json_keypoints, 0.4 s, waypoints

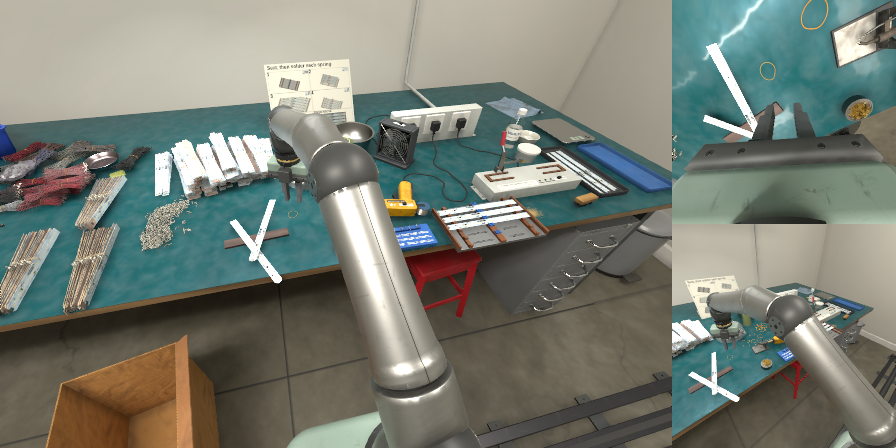R 684 122 108, -4 1 -100, -44 -90 1, 27. Base. Camera 13 133 641, 70 -14 -70, -20 -98 0
{"arm": {"points": [689.5, 121.6, 227.7, 694.6, 143.5, 107.5, 674.1, 101.2, 108.1]}, "base": [0.0, 0.0, 0.000]}

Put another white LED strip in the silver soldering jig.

{"arm": {"points": [708.6, 208.9, 197.6, 708.6, 233.2, 77.8, 696.4, 187.8, 77.8]}, "base": [-0.4, -0.7, 0.000]}
